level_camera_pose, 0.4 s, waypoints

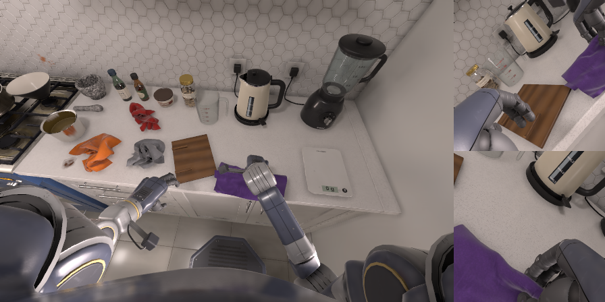R 90 621 290, -1 100 -2, 19 2 98, 2, tips 16 41 122, 21 58 124, 4 58 124, -13 56 122, -28 58 110. L -189 551 184, 11 97 23, -38 26 -89, 59, tips 15 -10 124, 24 -84 125, 6 -84 125, -10 -40 66, -21 -39 59. Base. Head 6 57. Camera 1095, 0 84 54, 100 0 0
R522655323499600498519502598002t500500500i500500500m500500500r500500500l500500500 L453638296511597523462526411059t500500500i500500500m500500500r500500500l500500500 B500500500 E500500

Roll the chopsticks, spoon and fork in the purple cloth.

R523652325500600498520502598000t499501502i500495501m500493501r501491500l500491500 Li500501500r500500499 B499500500
